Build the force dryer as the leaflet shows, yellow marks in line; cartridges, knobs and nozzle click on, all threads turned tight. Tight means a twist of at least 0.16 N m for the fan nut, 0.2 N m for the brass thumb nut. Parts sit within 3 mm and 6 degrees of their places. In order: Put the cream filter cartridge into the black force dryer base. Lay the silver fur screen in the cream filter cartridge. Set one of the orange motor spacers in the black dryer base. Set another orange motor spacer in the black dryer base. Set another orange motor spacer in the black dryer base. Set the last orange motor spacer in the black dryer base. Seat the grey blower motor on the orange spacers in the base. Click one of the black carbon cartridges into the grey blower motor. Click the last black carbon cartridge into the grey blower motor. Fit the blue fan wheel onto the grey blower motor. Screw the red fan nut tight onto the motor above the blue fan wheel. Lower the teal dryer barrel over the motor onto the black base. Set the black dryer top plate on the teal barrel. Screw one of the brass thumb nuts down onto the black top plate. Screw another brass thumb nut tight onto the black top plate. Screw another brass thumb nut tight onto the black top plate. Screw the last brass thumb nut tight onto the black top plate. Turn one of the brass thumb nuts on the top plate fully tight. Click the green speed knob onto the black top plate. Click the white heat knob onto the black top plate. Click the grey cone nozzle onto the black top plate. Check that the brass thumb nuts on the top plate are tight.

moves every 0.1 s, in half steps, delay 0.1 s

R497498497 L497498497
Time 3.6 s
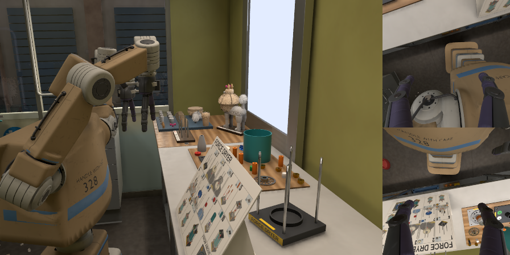C515 R467565506500600500507500600126t500426646i500574647e438527454 L441577554500600500493500400126t500575646i500426647e409520603

R497492497 L497492497
R497480497e511494504 L496480499e500482500
R496466499e509476505 L496464499e504466501
R496450499501500498500e503462505 L496450499e502454499
R496444499e500462506 L497444497e513450491
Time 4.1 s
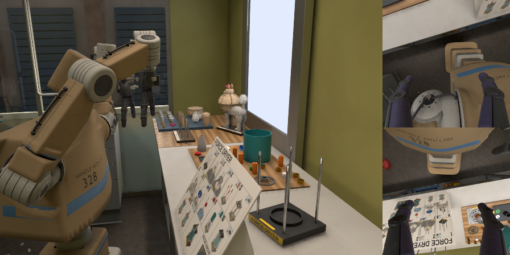C515 R467558506500600500507500600126t500426646i500574647e439522454 L441571554500600500493500400126t500575646i500426647e408514603

R497446497e499460504 L499446498e517452493
R499452498e497458503 L499452498e507454496
R499458498e496458501 L499458498e502458501
R496456499e495456503 L498456499e506456500
R497456497e496456501 L499456498e506456500
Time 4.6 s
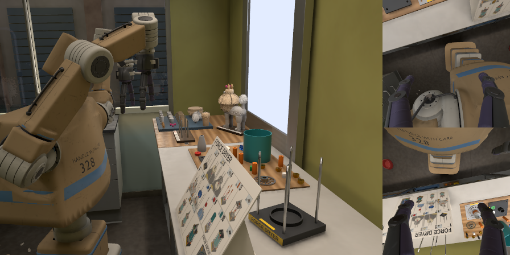C515 R467545506500600500507500600126t500426646i500574647e438511455 L441558554500600500493500400126t500575646i500426647e410502602

R499462498e494456500 L499460498e499458502
R499472498e494458498 L499472498e508466509
R499486498e498476499 Le510482509
Re500494500
hold
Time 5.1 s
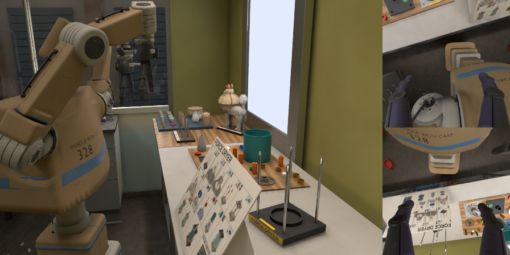C515 R467540506500600500507500600126t500426646i500574647e436502454 L442553554500600500493500400126t500575646i500426647e411495603

R497496497500500500500
hold
L497496497 B499500499
R497498497 B495501493
B487503481
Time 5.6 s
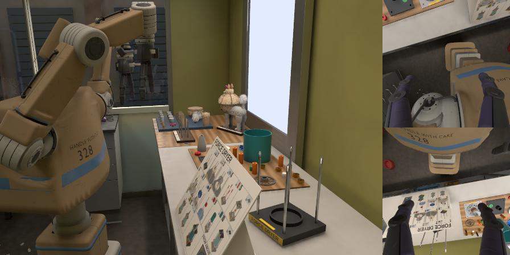C515 R467540505500600500508500600126t500426646i500574647e435503454 L442553554500600500492500400126t500575646i500426647e411495603

B478505468
B470506455
B463508445
B457510436
B451512428
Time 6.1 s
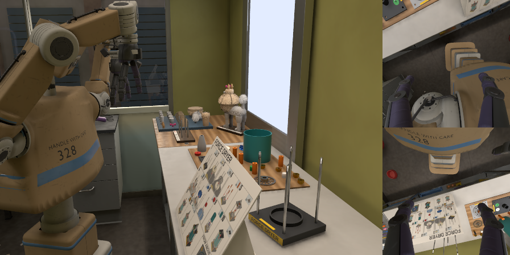C515 R451540498500600500525500597126t500426646i500574647e411502454 L434553551500600500475500403126t500575646i500426647e412495605

B449513425
B447513422
B447513421
B449513424
B452512429
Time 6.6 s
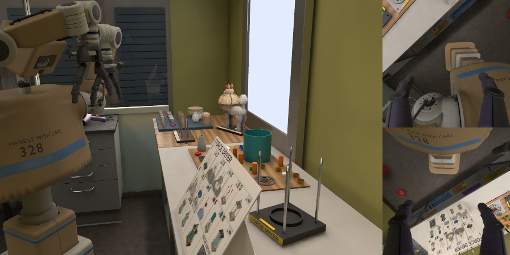C515 R422540494500600500550500586126t500426646i500574647e372503462 L420553549500600500449500414126t500575646i500426647e415495606

B456511435
B461509442
B469507453
B477505466
B485503479
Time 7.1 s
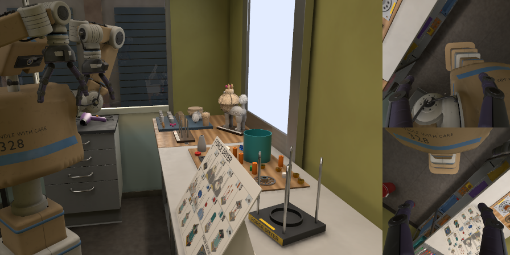C515 R403540496500600500566500575126t500426646i500574647e348503474 L412553550500600500434500425126t500575646i500426647e418495607

B494502490
B501505491
B504512482
B506520468
B509528455
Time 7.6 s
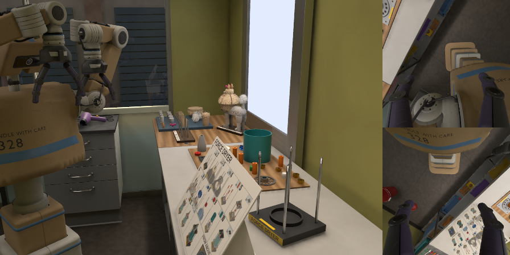C515 R403540495500600500571500571126t500426646i500574647e347503477 L416553549500600500429500429126t500575646i500426647e425495606

B511534445
B513541435
B514545428
B515546425
B516548422
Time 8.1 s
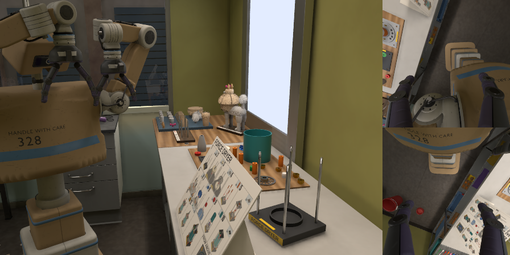C515 R412540492500600500585500552126t500426646i500574647e353503488 L437553541500600500414500448126t500575646i500426647e459495594

B516548421
B516547424
B515544429
B513540435
B511535443
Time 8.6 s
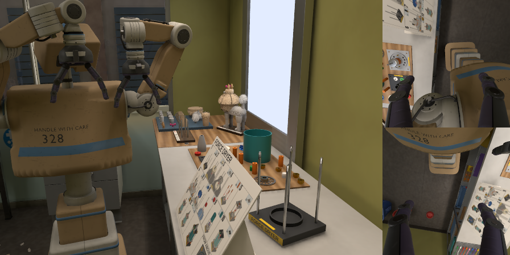C515 R421540486500600500596500527126t500426646i500574647e362503497 L458553526500600500404500473126t500575646i500426647e494495571

B508528455
B506521466
B504513479
B502505492
hold
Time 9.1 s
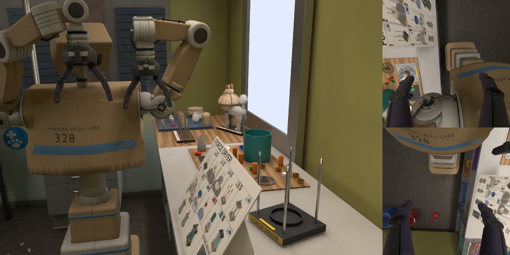C515 R424540482500600500599500516126t500426646i500574647e366502501 L465553519500600500401500484126t500575646i500426647e505495560

hold
hold
hold
hold
hold
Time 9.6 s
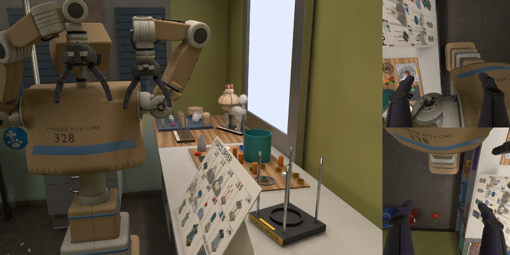C515 R424540482500600500599500517126t500426646i500574647e367503500 L465553519500600500401500483126t500575646i500426647e505495560

hold
E503500
E519501
E548502
E583503
E614504
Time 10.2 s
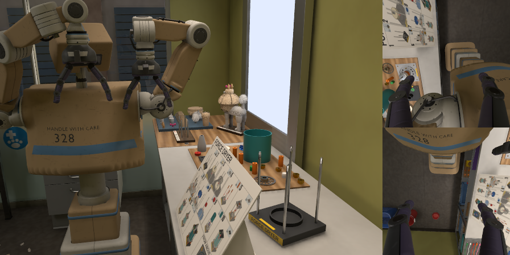C515 R424540482500600500599500517126t500426646i500574647e367503500 L465553519500600500401500484126t500575646i500426647e505495560

E635504
E642504
E634504
E613504
E580503
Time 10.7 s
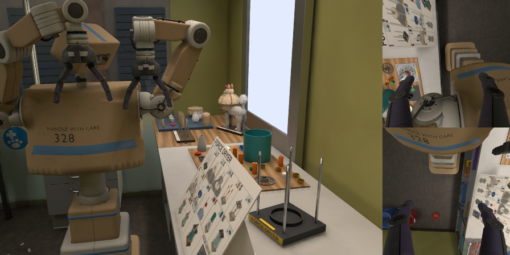C515 R424540482500600500599500517126t500426646i500574647e367503500 L465553519500600500401500484126t500575646i500426647e505495560

hold
hold
hold
hold
hold
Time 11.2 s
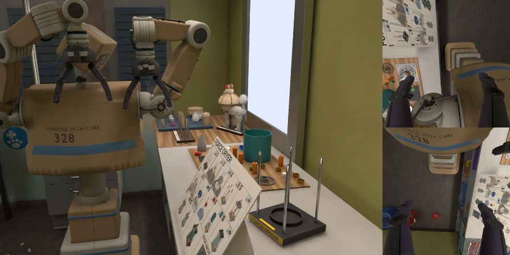C515 R424540482500600500599500517126t500426646i500574647e367503500 L465553519500600500401500484126t500575646i500426647e505495560

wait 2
L498492502e503500484
L498488502e505500470
Le503502476
L496496502
hold
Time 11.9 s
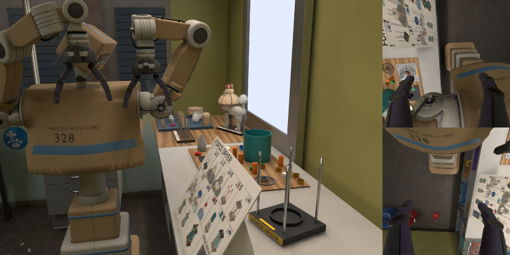C515 R424540482500600500599500517126t500426646i500574647e367503500 L465552519499600500401499484126t500575646i500426647e506495556

hold
hold
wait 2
L498498498500496502500
L500496494504488506500
L504494486506480508500
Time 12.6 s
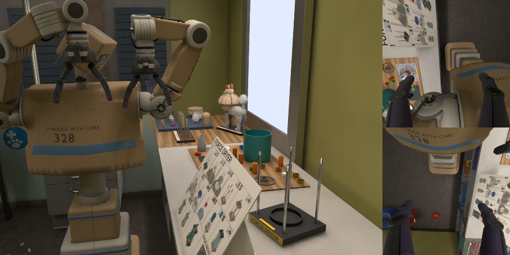C515 R424540482500600500599500517126t500426646i500574647e367503500 L465551518499600501402499481126t500575646i500426647e506496555

L507494480508474510500
L511496472510466514500
L519496465513458516500
L531498457515448518500
L541500455515442518500e506502494
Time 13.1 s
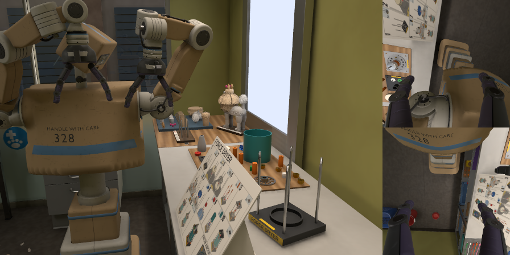C515 R424540482500600500599500517126t500426646i500574647e367503501 L469551511485599508413491452126t500575646i500426647e508496552

L554504448515434518500e508504494
L568508448516430513500e508506488
L586514449516424513500e509506482
L603520457518418509500e511508484
L619524468518416505500e510512486
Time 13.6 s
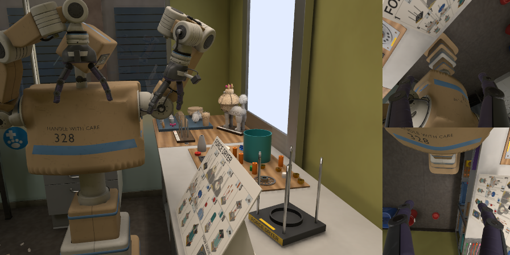C515 R424540482500600500599500517126t500426646i500574647e367503501 L487554497464593507460492409126t500575646i500426647e510498549

L632528484518412501500e514510488
L642532501518412499500e516512489
L647532523518414495500e514510492
L649528543520414489500e512510494
L648524563520416485500e512510494
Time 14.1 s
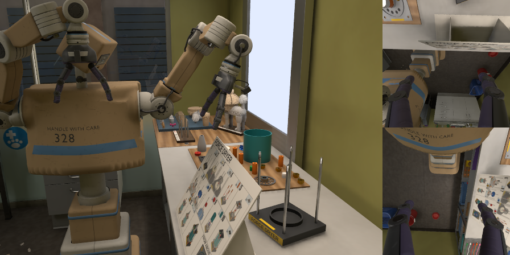C515 R424540482500600500599500517126t500426646i500574647e367502501 L523562496462592493536508407126t500575646i500426647e514501547

L639516580519422483500e512510494
L627510594519426481500e512510496
L611502600519432481500e510508498
L595494605519438479500
L579486602519446479500
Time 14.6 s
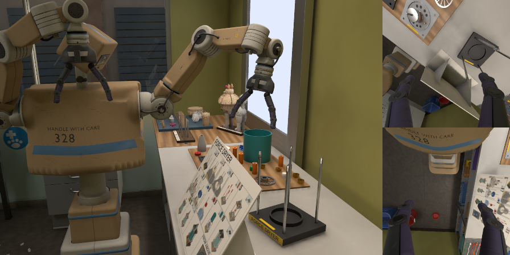C515 R424540482500600500599500517126t500426646i500574647e366502501 L558566519481598489587511452126t500575646i500426647e517503547

L561482592517454481500
L549480582515460483500
L534482567512470486500
L522484549510478490500
L511488532506486494500
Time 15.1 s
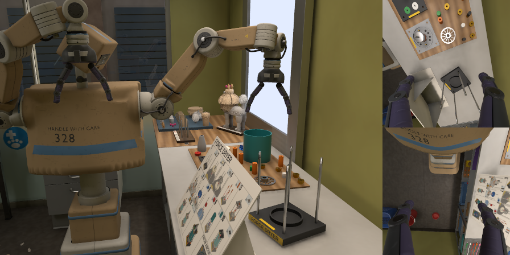C515 R424540482500600500599500517126t500426646i500574647e366502500 L573562540498600498599502488126t500575646i500426647e517503548

L505492516504494496500
hold
hold
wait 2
L496496502
L492494502
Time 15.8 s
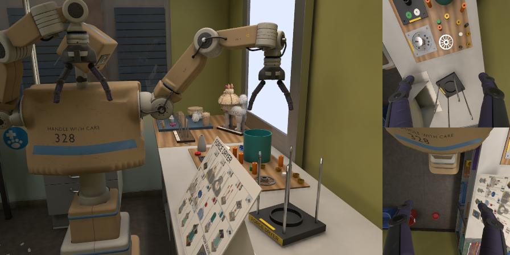C515 R424540482500600500599500517126t500426646i500574647e366502501 L574561543500600500600500492126t500575646i500426647e517503548

hold
hold
hold
L489512530502494500500t500496500i500505500
L482526559506490500500t500488500i500512500e496494568
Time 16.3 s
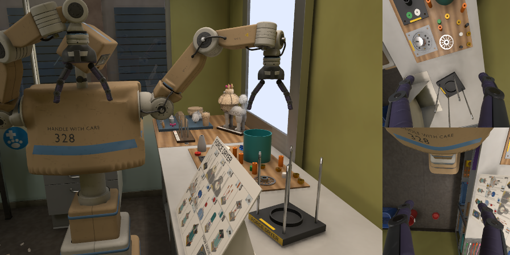C515 R424540482500600500599500517126t500426646i500574647e366502501 L573562545500600501600500494126t500574646i500427647e517503551

L477536581508486500500t500488500i500512500e487492586
L473542589510482500500t500490500i500511500e487500584
L471546593512482500500t500493500i500511500
L473546593512482500500t500495500i500511500
L473546593512482502500t500495500i500511500
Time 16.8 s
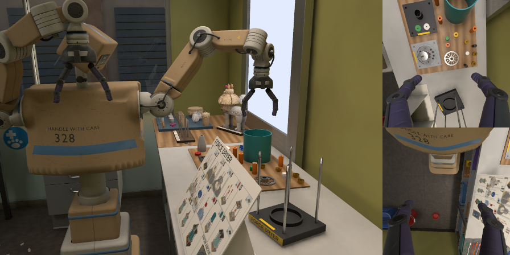C515 R424540482500600500599500517126t500426646i500574647e367503500 L567574567499600509600500509096t500558646i500445647e513503574

L473546593512482502500t500494500i500511500
L473546595512482502500t500493500i500511500
L473546597512482502500t500492500i500511500
L473546595512480502500t500492500i500512500e500530550
L473544593512482502500t500492500i500512500e502534548
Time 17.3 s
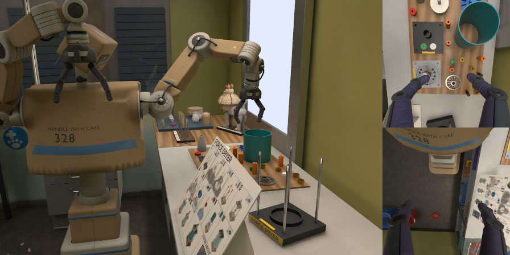C515 R424540482500600500599500517126t500426646i500574647e367503500 L561587592495598518597500525070t500548646i500461647e511509589

L473546595510482504500t500492500i500512500
L473546597510482504500t500492500i500512500
L473544593512482504500t500489500i500506500e503518518
L473546595512482504500t500488500i500505500e506508504
L473544595512482504500t500488500e512506496
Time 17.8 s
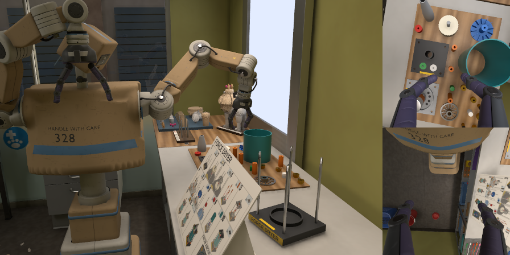C515 R424540482500600500599500517126t500426646i500574647e367503500 L554600617488596525591501541042t500534647i500475647e511515597

L475542593510482504500t500496499i500508498e516520505
L475544595510482504500t500486496i500523492
L475546595510482504500t500495499i500506499
L475546595510482504500t500487497i500512496
L475546595510482506500t500503502i500487504
